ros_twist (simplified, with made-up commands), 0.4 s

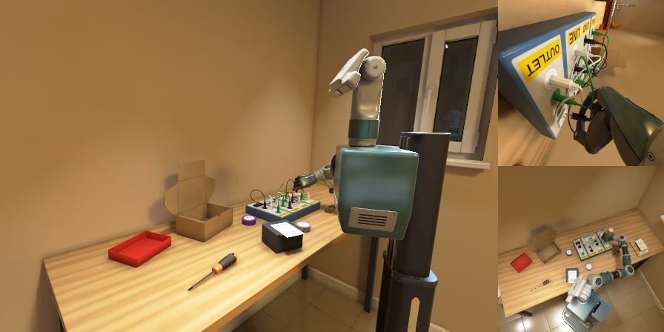R 277 -692 94, 73 -44 -52, 51 86 0, 2, tips 16 34 106, 20 56 107, 7 46 62, -10 44 56, -22 42 50. Base. Camera 170 722 453, 26 -95 -16, -96 -27 2

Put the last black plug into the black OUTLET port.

twist: {linear: {x: 0.005, y: 0.002, z: -0.008}, angular: {x: 0.09, y: -0.10, z: 0.00}}
gripper: {position: 0.000}
thumb: {thumb_x: 0.000, thumb_y: 0.000, thumb_z: 0.000}
index: {index_x: 0.000, index_y: 0.000, index_z: 0.000}
middle: {middle_x: 0.000, middle_y: 0.000, middle_z: 0.000}
ring: {ring_x: 0.000, ring_y: 0.000, ring_z: 0.000}
little: {little_x: 0.000, little_y: 0.000, little_z: 0.000}
cmd_vel: {linear: {x: 0.000, y: 0.000}, angular: {z: 0.000}}
